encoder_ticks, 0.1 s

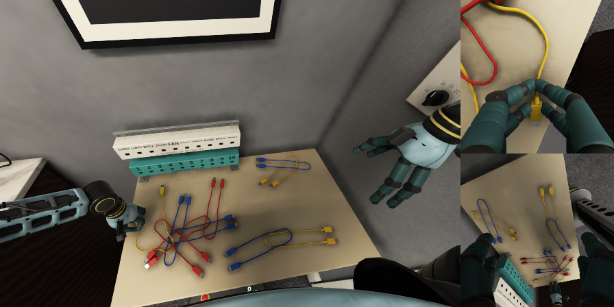R joints 75 115 -58 135 115 -92 -137, 282 -370 1120, 6 16 -98, -94 34 0, 112, tips 19 -66 131, 19 66 131, -19 66 131, -19 -66 131. L joints 81 63 -121 108 72 -54 -24, 383 293 801, -1 0 -100, -24 97 0, 0, tips 19 2 131, 19 -7 132, -19 -14 130, -19 11 130. Torso joints 755. Base. Camera 127 -13 1450, 63 -11 -77, -17 -99 0
2906,3361,1391,3579,3359,1000,491,112,19,-66,131,19,66,131,-19,66,131,-19,-66,131,2971,2761,666,3271,2867,1429,1773,0,19,2,131,19,-7,132,-19,-14,130,-19,11,130,755,0,0,2048

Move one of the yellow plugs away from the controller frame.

2906,3360,1391,3579,3359,1000,491,112,19,-66,131,19,66,131,-19,66,131,-19,-66,131,2959,2753,665,3258,2865,1440,1773,0,19,-24,112,19,34,99,-19,23,105,-19,-26,104,755,0,0,2048
